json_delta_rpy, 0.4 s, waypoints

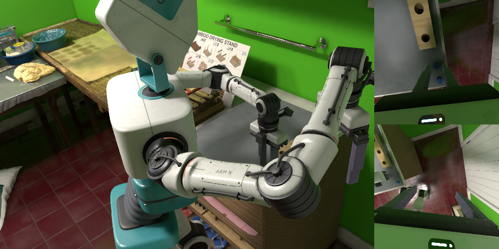R 439 -301 319, 0 0 -100, 0 -100 0, 128. L 414 25 45, 0 0 -100, 37 -93 0, 38. Base. Camera 1 -882 923, 13 82 -56, 96 -24 -13

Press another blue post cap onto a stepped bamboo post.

{"right": {"position": {"x": 0.2, "y": -0.1, "z": 0.1}}, "left": {"position": {"x": 1.0, "y": -0.1, "z": -17.7}, "grip": 0.00}}
